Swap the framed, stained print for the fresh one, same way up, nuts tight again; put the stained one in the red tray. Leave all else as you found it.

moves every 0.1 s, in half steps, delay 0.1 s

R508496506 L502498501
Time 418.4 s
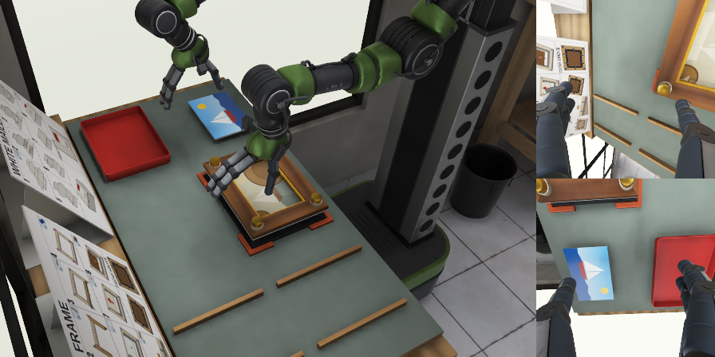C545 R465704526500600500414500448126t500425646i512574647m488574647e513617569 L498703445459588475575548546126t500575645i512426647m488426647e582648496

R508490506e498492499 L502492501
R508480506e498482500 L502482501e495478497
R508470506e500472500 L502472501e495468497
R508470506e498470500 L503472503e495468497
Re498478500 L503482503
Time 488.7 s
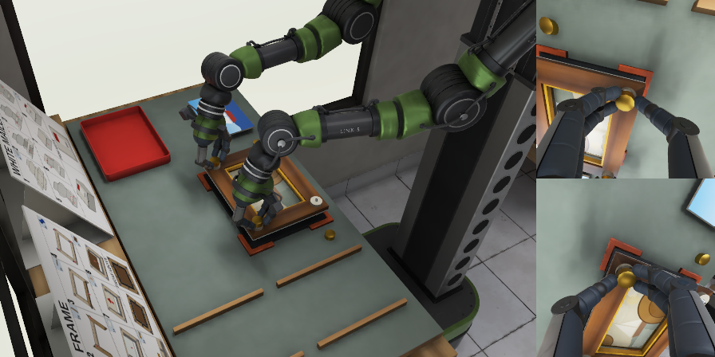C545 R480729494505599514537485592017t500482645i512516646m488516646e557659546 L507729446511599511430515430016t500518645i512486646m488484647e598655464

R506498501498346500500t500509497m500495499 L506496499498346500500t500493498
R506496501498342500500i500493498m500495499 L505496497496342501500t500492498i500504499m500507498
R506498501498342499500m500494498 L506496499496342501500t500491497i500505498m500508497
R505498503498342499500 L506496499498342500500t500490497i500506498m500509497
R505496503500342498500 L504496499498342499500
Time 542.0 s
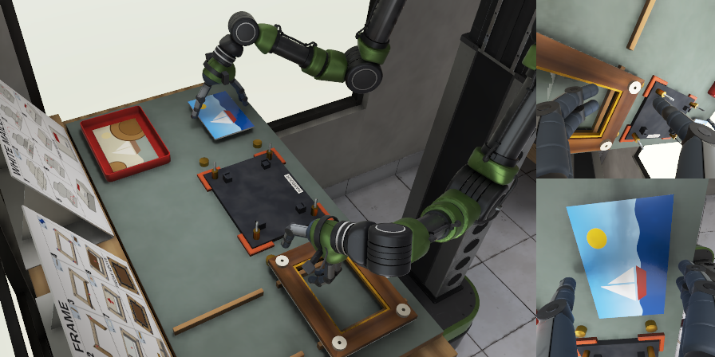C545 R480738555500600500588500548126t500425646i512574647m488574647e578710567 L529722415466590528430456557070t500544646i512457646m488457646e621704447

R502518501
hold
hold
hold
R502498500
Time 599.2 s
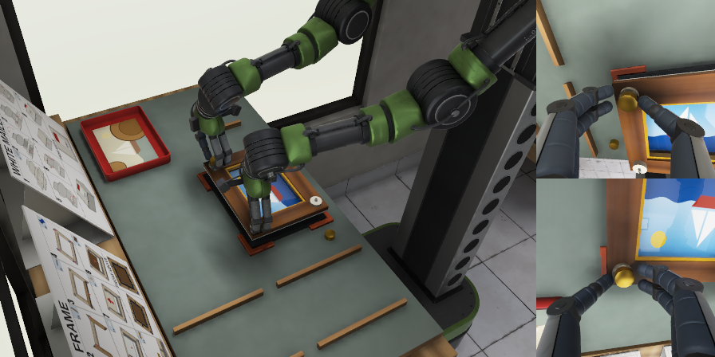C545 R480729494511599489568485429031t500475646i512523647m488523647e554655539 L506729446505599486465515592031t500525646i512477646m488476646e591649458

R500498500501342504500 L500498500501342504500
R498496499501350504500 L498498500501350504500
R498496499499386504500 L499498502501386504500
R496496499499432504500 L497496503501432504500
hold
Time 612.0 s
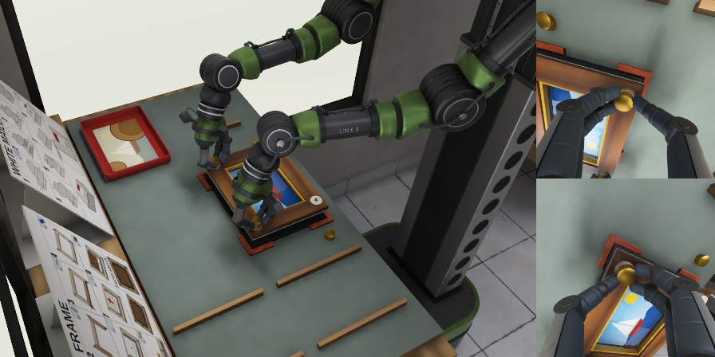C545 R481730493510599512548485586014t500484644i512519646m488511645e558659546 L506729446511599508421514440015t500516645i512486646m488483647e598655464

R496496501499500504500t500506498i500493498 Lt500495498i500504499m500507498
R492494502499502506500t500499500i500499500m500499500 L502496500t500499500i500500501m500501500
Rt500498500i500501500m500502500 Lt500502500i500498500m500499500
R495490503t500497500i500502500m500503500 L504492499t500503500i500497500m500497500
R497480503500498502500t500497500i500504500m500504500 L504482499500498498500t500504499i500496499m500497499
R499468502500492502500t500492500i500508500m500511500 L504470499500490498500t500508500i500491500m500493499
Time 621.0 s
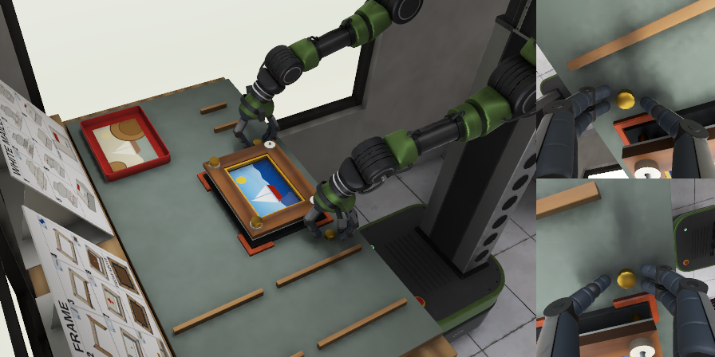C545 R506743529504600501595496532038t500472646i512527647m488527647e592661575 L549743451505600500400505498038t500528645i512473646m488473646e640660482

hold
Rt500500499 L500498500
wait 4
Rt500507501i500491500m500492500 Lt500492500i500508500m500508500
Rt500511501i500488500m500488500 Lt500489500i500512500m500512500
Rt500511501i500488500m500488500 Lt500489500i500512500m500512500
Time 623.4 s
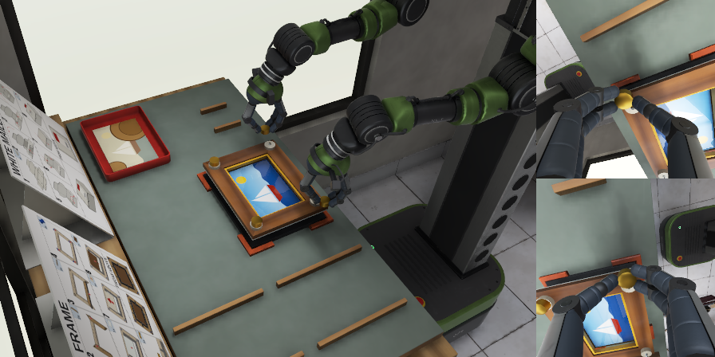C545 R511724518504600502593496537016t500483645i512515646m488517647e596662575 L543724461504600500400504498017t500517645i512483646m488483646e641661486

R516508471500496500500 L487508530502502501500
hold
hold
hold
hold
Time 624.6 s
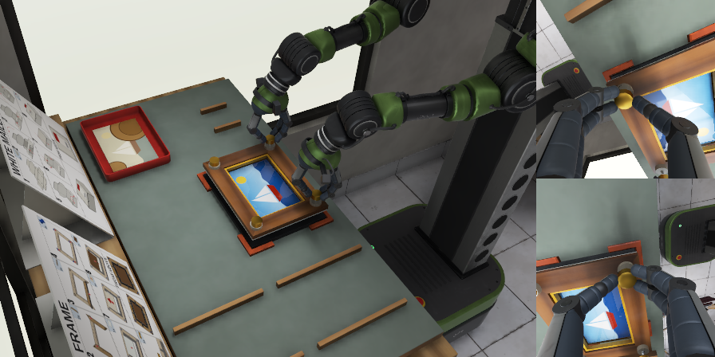C545 R513726513504600502592496540016t500483645i512515646m488517647e596662572 L539726466504600500400504499017t500517645i512483646m488483646e638660487

R502510501 L502510501
R502508501498502500500 L502508501500504500500
R502504501498522500500 L502504501500524500500
R502502501500548500500 L502502501500550500500
R502502501500586500500 L502502501500586498500
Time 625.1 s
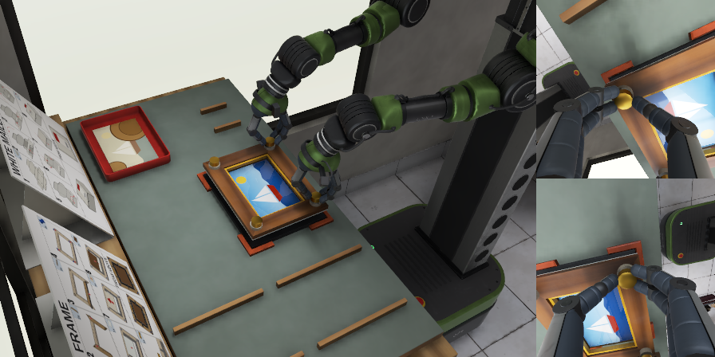C545 R513728513504600501594496534016t500483645i512515646m488517647e596662572 L540728466504600500400504505016t500516645i512484646m488483646e638660487

R502502501500616500500 L504502501500616500500
R502502501500640500500 L504502501500638500500
R502502501502652500500 L504502501500650500500
R502502501502658500500 L504502501500656500500
R502502501500658498500 L504502501498660499500
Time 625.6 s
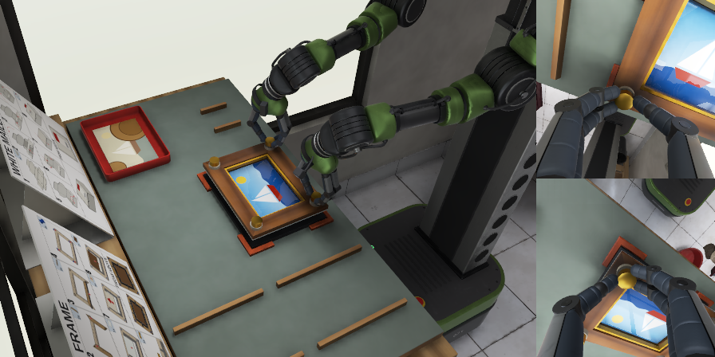C545 R514728514505600496589494454016t500483645i512515646m488517647e591658565 L540728466503600495436506577016t500517645i512485646m488483646e631656482

R502502501497660497500 L506502501495660497500
R502502501495660497500t500507498m500492497 L506500501493660498500
R502500501495660497500 L508500498494658499500
R504500501495660497500 L507500496494658499500
R504500499498660499500 L507500496494658499500
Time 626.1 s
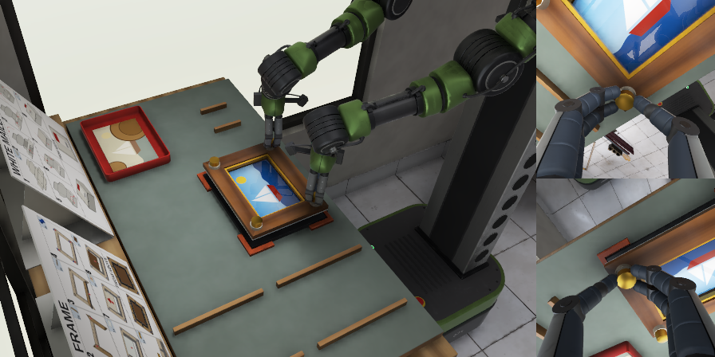C545 R514728514499599489501489401016t500482645i512515646m488516646e580649556 L540728466494599491538511592016t500518645i512485646m488484646e616644479

R504500499500660498500 L507500494496660499500
R501500498500658498500 L506500492498660499500
R501500498500658498500 L504500491498660499500
R501500498500660498500 L502500491498658499500
R501500498500660498500i500497500 L502500489498658499500
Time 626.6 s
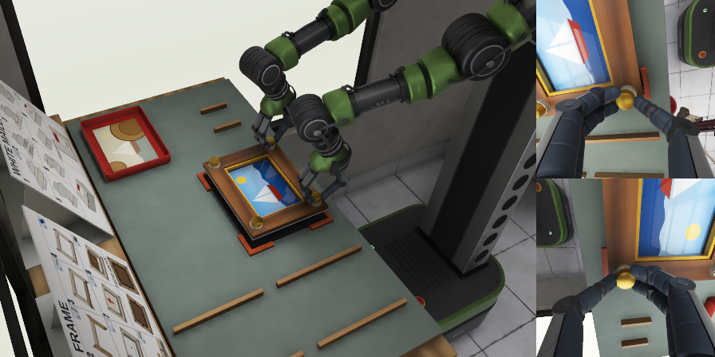C545 R514728513489599495413488453016t500482645i512514646m488515646e572643555 L541728466487599500599513509016t500518645i512485646m488484646e609638481

R500500498498660499500 L500500490496660499500
R499500496498660499500 L498500490496660499500
R498500499498660499500 L496500493496660501500
R498502499498660499500 L496500493496660501500
R498502499496660499500 L495500495496660501500
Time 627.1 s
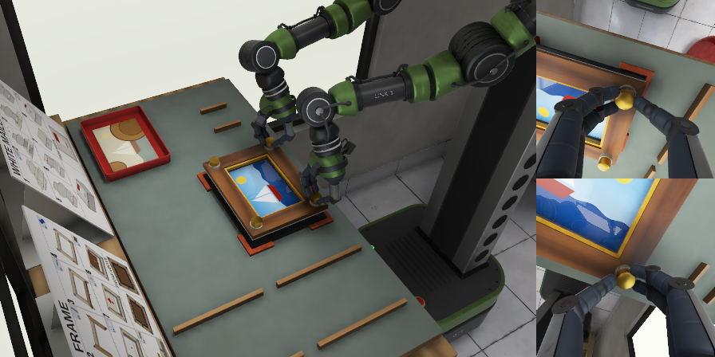C545 R514728513490599508418487555016t500481645i512514646m488515646e575649562 L541728465494599512554514417016t500518645i512484646m488484646e615645486

R498502499496660499500 L495500495497660503500
R498502500496660501500 L493500498497660503500
R496502501496660501500 L494500499497658505500
R497502503497658503500 L494500501497656505500
R497502503497652503500 L497500503497652505500
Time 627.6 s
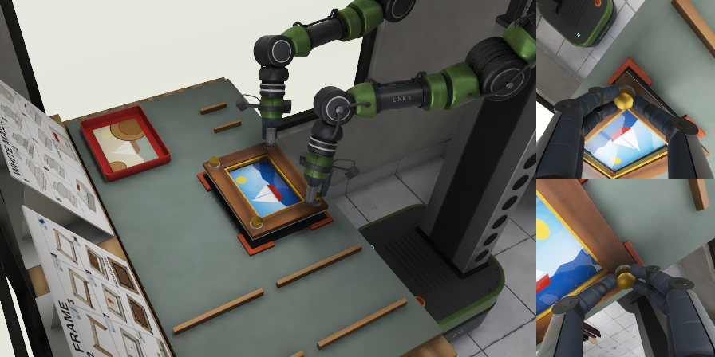C545 R514728513502599513511487599016t500481645i512514646m488515646e585657569 L540728465508599512451515414016t500517645i512484646m488483646e627654488

R498500500497616503500 L496500501497616505500
R498500500497570503500 L496500501497570505500
hold
hold
hold
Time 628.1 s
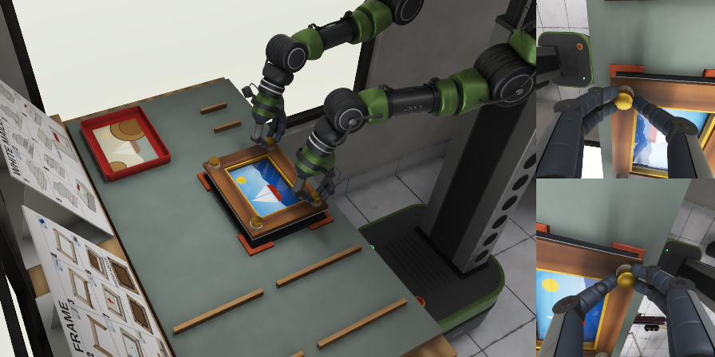C545 R513728513508599508566489574016t500482645i512515647m488516646e591660571 L539728465512599505410512458016t500516645i512483646m488483646e633657488

L500500500500500502500
hold
hold
R500498502i500495498 L500498502500500500500
hold
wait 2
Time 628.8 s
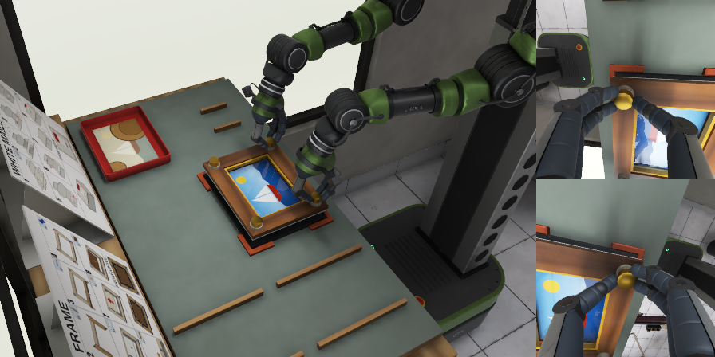C545 R513728513508599508566489574016t500482645i512515646m488516646e591660571 L539728465511599505410512459016t500516645i512483646m488483646e633657488

Lt500495499
R500500500500494500500t500503499i500498499m500496499 L500500500500494502500t500498499i500503499m500503499
R502502500500482500500t500499500i500501500m500501500 L500500498500480502500t500500499i500499500m500499500
R502502500502446500500t500498500i500502500m500502500 L501500498502444500500t500501500i500498500m500498500
R504502499502406500500t500497500i500502500m500503500 L503500497502404500500t500503500i500497500m500497500
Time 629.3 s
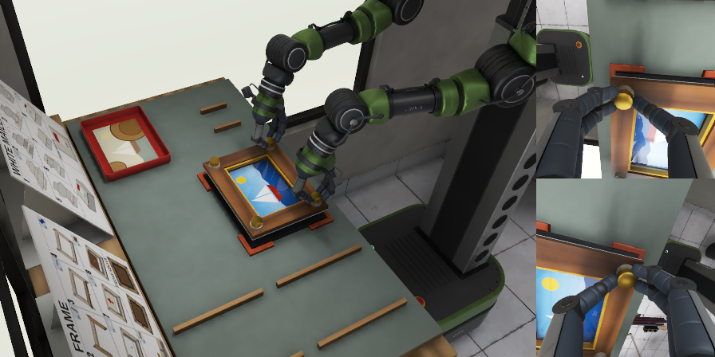C545 R513728513507599508562489578018t500482645i512516647m488517647e591660571 L539728465511599506412512453018t500517644i512482646m488481647e633657488

R504500499502372500500t500496500i500503500m500504500 L505500497502372500500t500504500i500496500m500497500
R506498499500352500500t500495500i500506500m500505500 L506500499500352500500t500506500i500496500m500496500
R505496497500342500500i500506500 L506498499498342500500t500505501m500497500
R506496499500338500500 L505498497498338499500
R505496497500336500500 L505498497498338499500
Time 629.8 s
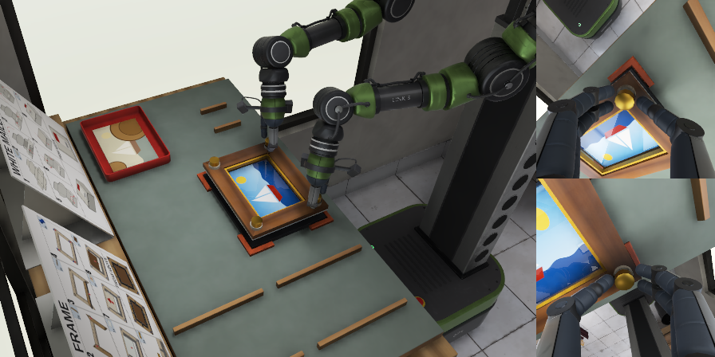C545 R514729513497599514478486597030t500476645i512522647m488523647e585657569 L540729465502599514482514403029t500523645i512477646m488477647e627654489

R506496499500336500500 L505498497498338499500t500501500
R506498499500338498500 L506496499498338499500
R506496501500338498500 L506496501500336498500
R507496502500338498500 L509496502500336498500
R505496505500338498500 L509496502500338498500
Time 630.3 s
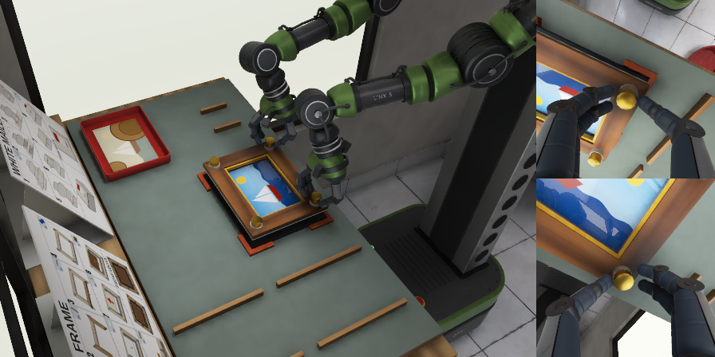C545 R513729513485599502402485512031t500475645i512523647m488523647e575648561 L540729466487599507586515451031t500524645i512477646m488476647e613643485

R505496505501338498500 L509496502500338498500
R505496503501338498500 L507496502500338498500
R505496503503338497500 L507496502501338498500
R503496503504336499500 L505496503501338498500
R501498504502336500500 L503496503502338500500
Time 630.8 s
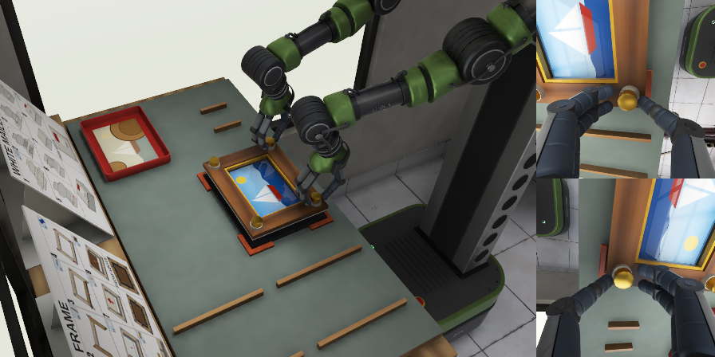C545 R513729513490599488437485424031t500475645i512523647m488523647e574645557 L540729465487599493588515546031t500524645i512477646m488476647e610639481

R501498504502336500500 L503496505502336500500
R501498506502338500500 L503496505502336500500
R501496504502338501500 L501496504502336500500
R501498504502338501500 L501498504502338501500
R500498502503336503500 L500498502502338501500
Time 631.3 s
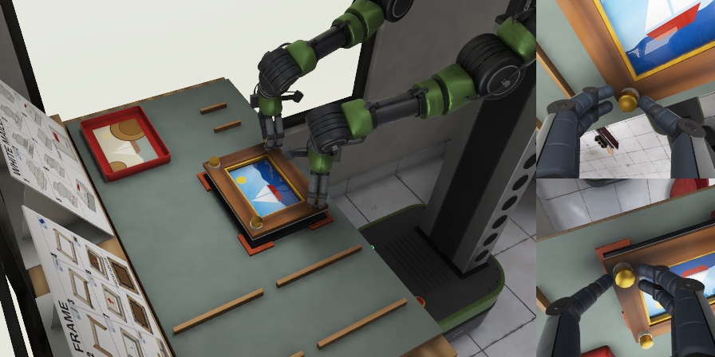C545 R513729513506599486541485410031t500475645i512523647m488523647e581651559 L540729465501599485497515599031t500525645i512477646m488476647e619647480

R500498500503336503500 L500498502502338501500
R500498500501338504500 L500498502502338501500
R500498500500342502500 L500498502501342504500
R498498500499346502500 L499498502501346504500
R498496499499378504500 L496496501501378504500
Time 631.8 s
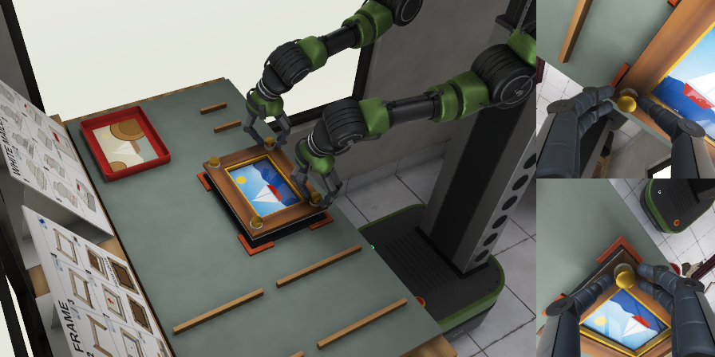C545 R514729513516599501598484508031t500475645i512523647m488523647e590658567 L540729465515599495406516532031t500525645i512477646m488476647e631656485

R496498501497424505500 L497496503501422504500
L499498502
hold
hold
hold
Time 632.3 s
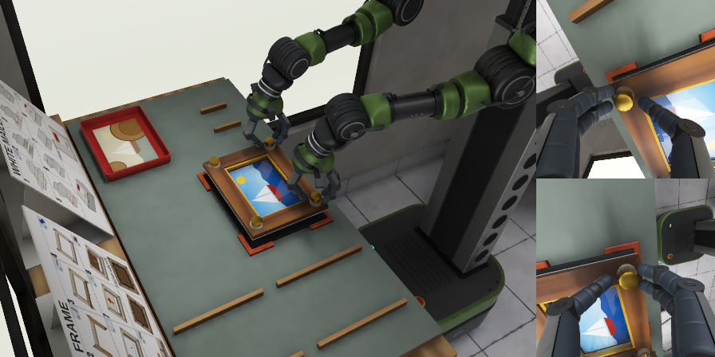C545 R513729513513599505591486540031t500475645i512523647m488523647e591659569 L539728465514599501401514499031t500525645i512477646m488476647e632657486

Ri500499500m500499500 Lm500501500
R504496501502500500500t500509500i500491500m500491500 L504498501t500491500i500509500m500509500
Rt500502500i500499500m500498500 L504498501498502500500t500498500i500501500m500502500
Rt500505499i500496499m500496499 Lt500494499i500504499m500505499
R502498501500504500500t500505500i500495500m500495500 L504498501500506500500t500495500i500505500m500506500
R502498501500524500500t500504500i500495500m500495500 L502498501500526500500t500496500i500504500m500505500
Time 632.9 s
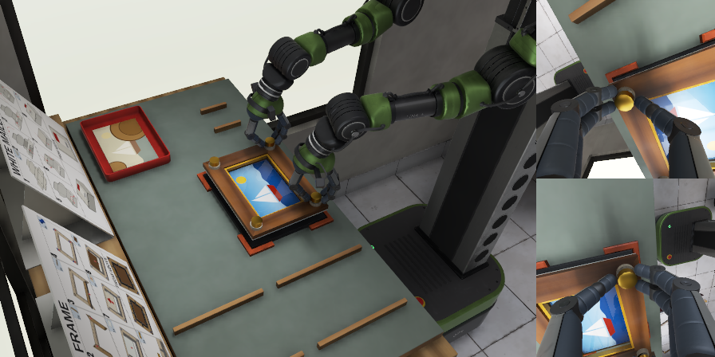C545 R513728513513599506591486540023t500479645i512520646m488519647e591659569 L540728465514599500401514499023t500520645i512480646m488481647e633657486

R500498502500550500500t500504500m500501500 L502498501500550500500t500501500i500504500m500499500
R503498503500588500500t500502499i500499499m500498499 L505498503500588500500t500498499i500501500m500502499
R501500504500622500500t500506497i500497498m500494497 L505500503500620500500t500493498i500503499m500505498
R503500503502644501500t500508497i500495498m500493498 L503498505502642500500t500489497i500505498m500509498
R501498504502654501500t500509496i500494498m500493498 L503498505502654501500t500488496i500506498m500508498
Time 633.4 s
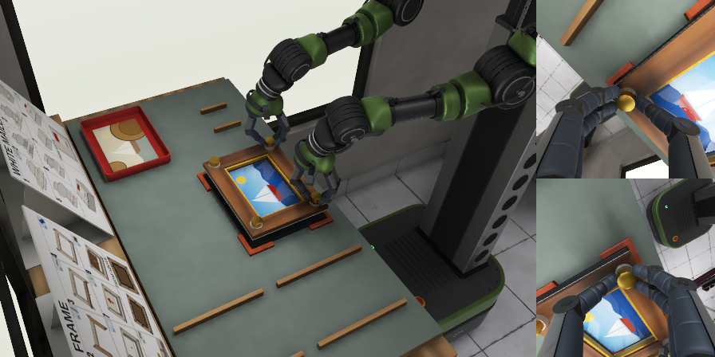C545 R513729513515599500599485501018t500482645i512516646m488517646e590658567 L540728465514599494409515538018t500519645i512485646m488483646e631656485

R503496503502656501500t500509497 L505498505502658501500i500505498m500508497
R503496503503658503500i500493498m500493498 L507498504502658501500
R505496503502658501500 L509498502502658500500m500508497
R505496503502658501500 L508498500504658499500
R504496501502658500500 L510498500503660497500
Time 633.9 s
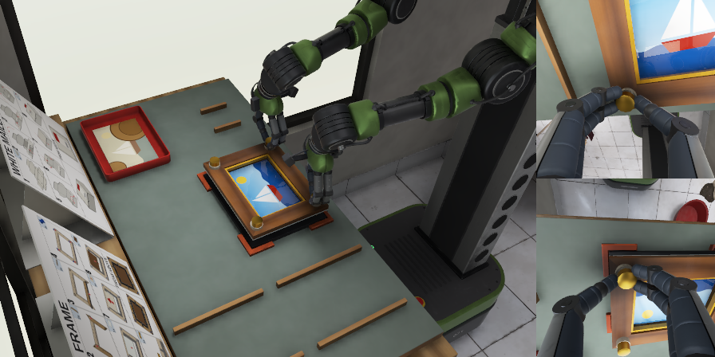C545 R514729514508599487549485414016t500483645i512516646m488516646e584653560 L540729466501599485488515598016t500518645i512487645m488484646e622650481

R504496501502658500500 L510498498501660498500
R504496501502660500500 L510498498501658498500
R504496499501660498500 L509496496499658496500
R504496499501660498500 L509496494499658496500
R501496498500658498500 L506496492497658497500
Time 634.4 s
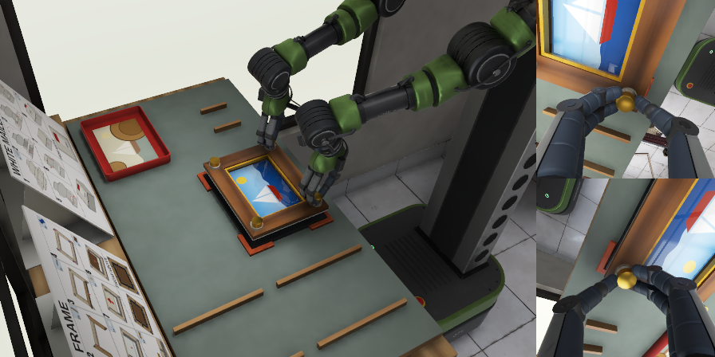C545 R514729514492599488447485416016t500483645i512516646m488515646e576646556 L540729466487599493581515556015t500518645i512487645m488484646e612641480

R501496498500658498500 L504498493498658499500
R501496498498660499500 L502498491498658499500
R501498496498660499500 L502498491496660499500
R499498496498660499500 L500496492496660499500
R499498496496660499500 L498496492496660501500
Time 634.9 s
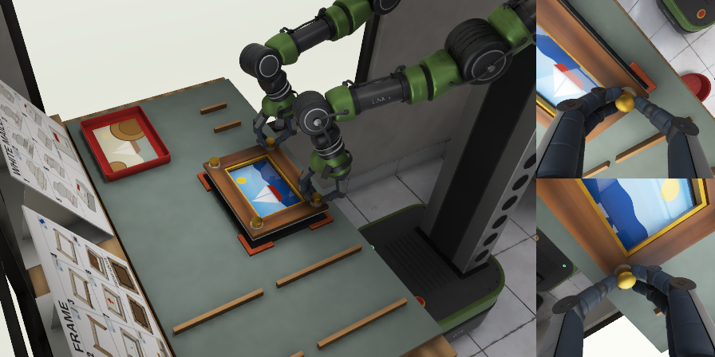C545 R514729513485599502401485507016t500482645i512515646m488515646e575648560 L541729466487599508588515455015t500518645i512487645m488484646e613642485

R497498497496660499500t500510496i500495498m500496498 L496496493496660501500
R498498499496660499500 L495496495497660503500
R496498499496660501500 L495496495495660503500
R496498499496660501500 L493496498497658503500
R496498499497660503500 L494498499497658503500
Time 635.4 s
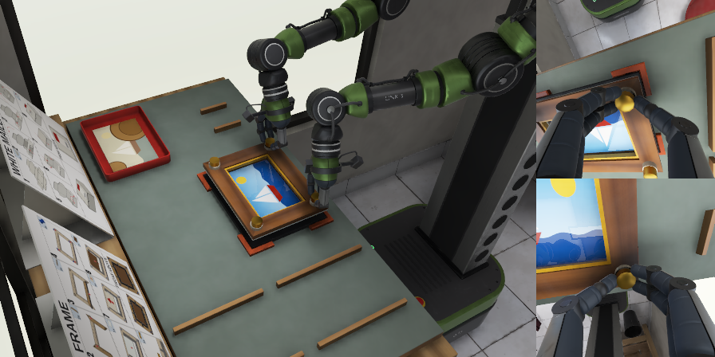C545 R514729513495599515460484590016t500482645i512515646m488515646e582654567 L541729465501599516500516401015t500517645i512486645m488484646e624652488

R496498501497658503500 L496498501497656505500
R496496501495650505500 L496496501497648505500
R496496501495610505500 L496496501497610505500
R498496500495564505500 L498496500497564505500t500492497i500503499
Lt500494498i500502499m500508497
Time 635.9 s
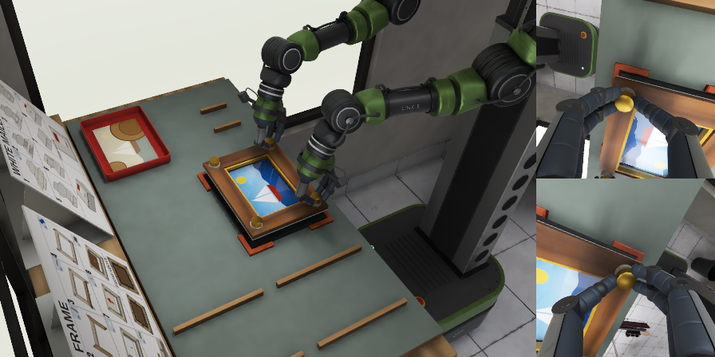C545 R514729513509599513556484581016t500482645i512515646m488515646e589659570 L540729465513599508416515448015t500517645i512486645m488483647e632657488

R500496500499510502500 Lt500493498i500504499m500509497
Lt500492497m500510497
Lt500491496i500506498m500511496
L500498502500500500500
Lt500491497
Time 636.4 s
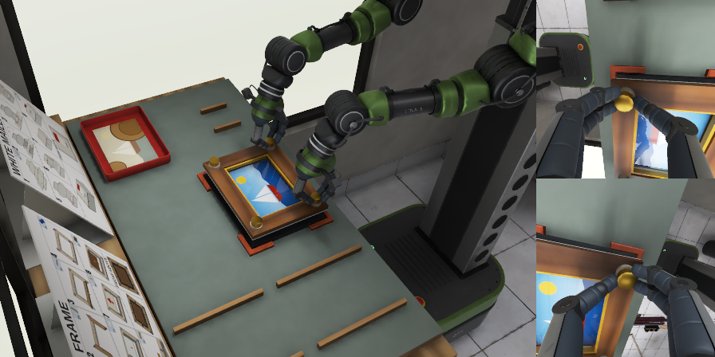C545 R514729513509599511566486574016t500483644i512516646m488516646e590659570 L540729465512599506410513459016t500517645i512485646m488483647e633657488

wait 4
R500494500
hold
hold
R500496500500496500500t500505498i500496499m500496499 L500496500500494500500t500495498i500503499m500506498
R500496500500482500500t500501500i500499500m500499500 L502496500500482500500t500499500i500501500m500501500
R502496501500442500500t500498500i500501500m500501500 L502498500500442500500t500501500i500499500m500499500
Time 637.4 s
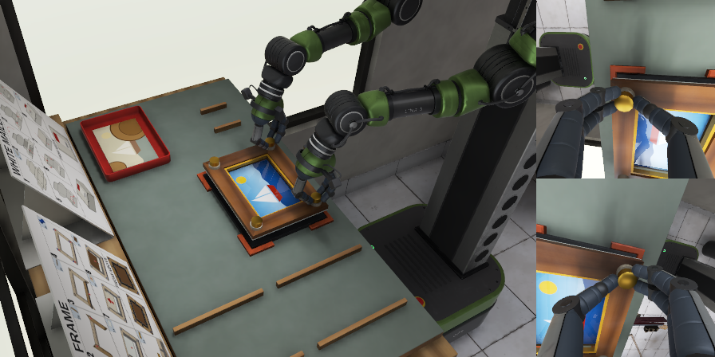C545 R513729513509599511565486575016t500483644i512517646m488517646e590659570 L540729465512599506410514458016t500517645i512486646m488483647e633657487

R504496501500400500500t500497500i500502500m500502500 L504498499500400498500t500503500i500497500m500498500
R504496501500368500500t500496500i500503500m500504500 L504498499500364498500t500504500i500496500m500497500
R504498501498350500500i500504500 L504498499498346499500t500505500i500493500m500495500
R506498499498342499500t500498500 L505498497496340501500t500505500m500496500
R506498499498338499500 L505498497496338501500t500503500
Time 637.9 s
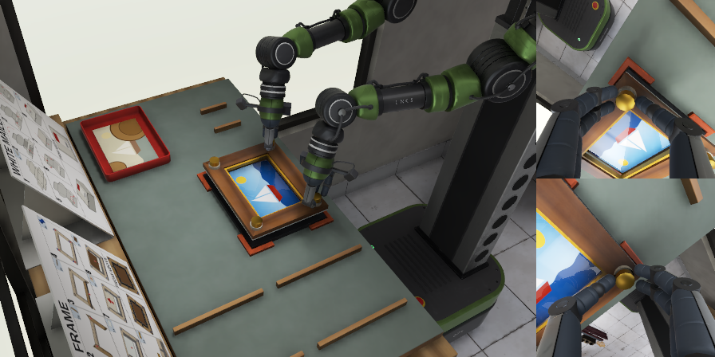C545 R514729513499599516498484599025t500478645i512520646m488521646e586657569 L540729466506599514463516408026t500522645i512480646m488478647e628655488

R506498499498336499500 L505496497496338501500i500498501
R506498501498336499500 L505496497498338499500
R506496501498336499500 L506496499498338499500
R507496502499338496500 L506496501500336498500i500499500
R505496503499338496500 L507496502499336496500
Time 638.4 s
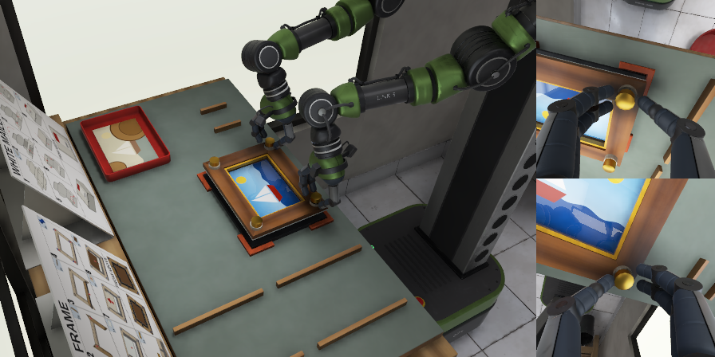C545 R514729513485599504406484531027t500477645i512522646m488521646e576649562 L540729466488599510574515434031t500524645i512477647m488477647e615645486

R505496505501338498500 L509496502499338496500
R505496505501338498500t500501499 L508496500499338496500
R505496503501338498500 L507496502500338498500
R503496503501338498500t500502499 L507496502501338498500
R503496503502338500500 L505496503502338500500
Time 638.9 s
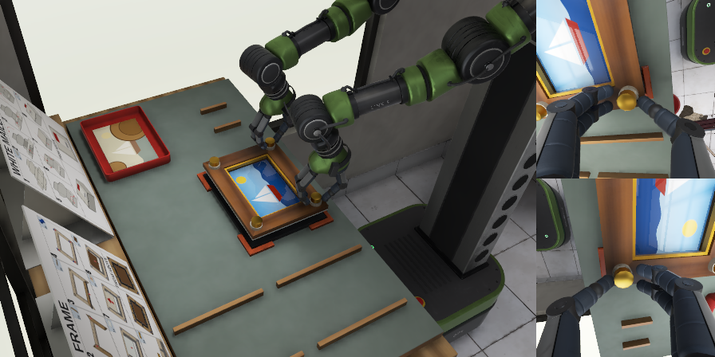C545 R513729513488599490423485437027t500477644i512522646m488521646e574645557 L540729466486599496595515527031t500524645i512476647m488477647e610639482

R501496504502338500500 L503496503502338500500
R501496504502336500500 L505496505502336500500
R501498504504336501500t500501500 L503496505502336500500
R501498504502336501500 L503498503502336500500
R500498502502336501500 L501498504502338501500
